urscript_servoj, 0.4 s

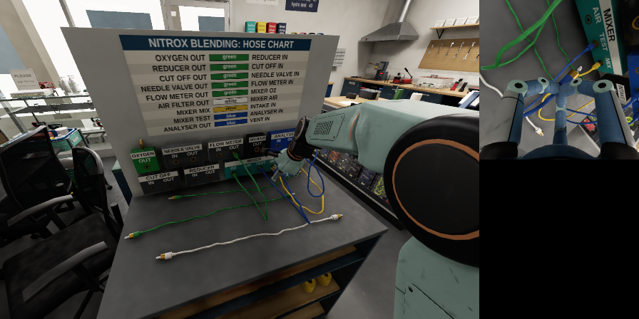R joints 18 5 97 20 41 29, 539 -119 160, 48 3 -88, 48 -85 23, 2, tips 0 -7 133, 6 5 128, -8 9 133. Torso joints 149. Base. Head -17 32. Camera 68 183 562, 81 -25 -53, -30 -95 0
servoj([0.3062, 0.0942, 1.6957, 0.3411, 0.7139, 0.5089])
rq_move(252)
set_thumb([0.000, -0.007, 0.133])
set_index([0.006, 0.005, 0.128])
set_middle([-0.008, 0.009, 0.133])
set_torso([0.149])
set_base([0.000, 0.000, 0.0000])
set_head([-0.3027, 0.5530])

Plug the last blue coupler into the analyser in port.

servoj([0.4025, 0.2716, 1.3809, 0.2653, 0.8502, 0.6491])
rq_move(251)
set_thumb([0.000, 0.009, 0.120])
set_index([-0.005, -0.003, 0.119])
set_middle([0.011, -0.006, 0.114])
